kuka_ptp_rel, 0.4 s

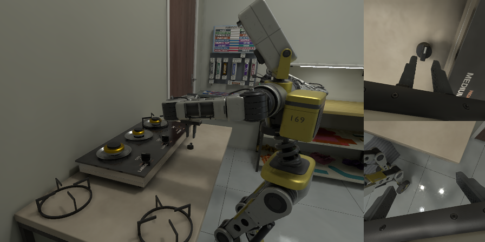R joints 115 115 -93 121 -69 93 -43, 275 -413 234, 28 38 -88, 81 -59 0, 110. L joints 80 20 -89 91 -100 88 0, 443 37 79, 0 0 -100, 95 31 0, 27. Torso joints 400. Base. Camera -187 874 517, 61 -73 -32, -77 -64 2

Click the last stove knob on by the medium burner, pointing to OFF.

R: PTP_REL {A1 0.00, A2 0.02, A3 -0.02, A4 -0.03, A5 0.00, A6 0.00, A7 -0.05}
R: GRIP(110.0)
L: PTP_REL {A1 -2.15, A2 -0.74, A3 -1.63, A4 -1.47, A5 -2.08, A6 -2.06, A7 -0.46}
